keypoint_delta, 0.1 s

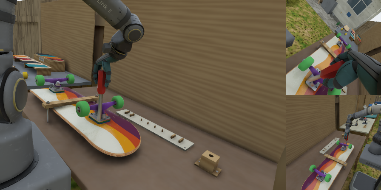R -127 142 584, 0 100 0, -75 0 66, 39, tips 12 13 104, 18 65 105, 4 65 106. Base. Camera 377, 4 28 96, 99 -14 0

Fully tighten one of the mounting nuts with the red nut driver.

R500500500493500506507500493t501507501i500497500m499497500 B500500500
